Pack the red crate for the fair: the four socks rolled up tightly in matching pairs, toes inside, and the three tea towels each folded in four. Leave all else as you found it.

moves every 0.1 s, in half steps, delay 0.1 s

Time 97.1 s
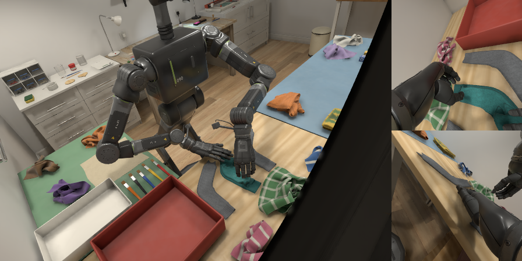C540 R481711437530595492592469475028t556604574i526641600m504653602r483645597l460623585e372657419 L509685395500600500512500599030t515475624i521431625m504431625r487430622l472429609e550637488

R500500488e498494492
R499500490 L501500503
R497498489
R497498489
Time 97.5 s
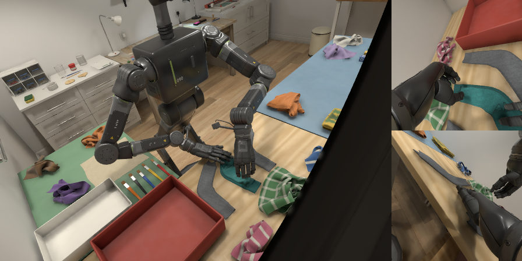C540 R481712434530595491592468476028t556604574i526641600m504653602r483645597l460623585e372655417 L508685395500600500512500599030t515475624i521431625m504431625r487430622l472429609e550637488

R497500489
R500500488501500498500
R500498488
R499498490498500499500
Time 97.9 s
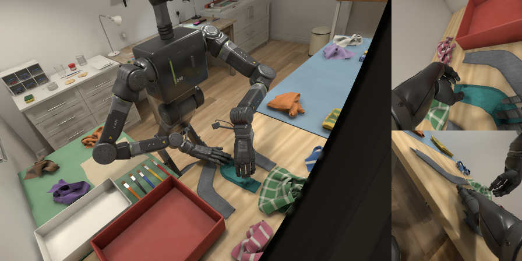C540 R480712431531595492591468475028t556604574i526641600m504653602r483645597l460623585e371654415 L509685395500600500512500599030t515475624i521431625m504431625r487430622l472429609e550637488

R499500495
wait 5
R501498503
hold
hold
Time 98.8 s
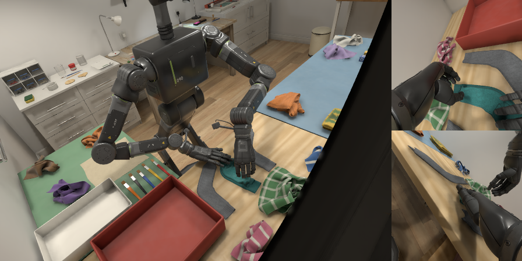C540 R480712430531595491591467476028t556604574i526641600m504653602r483645597l460623585e370653415 L509685395500600500512500599030t515475624i521431625m504431625r487430622l472429609e550637488

hold
R501488503501500503500
R498480503
R495478504502500504500
R495478504501500505500
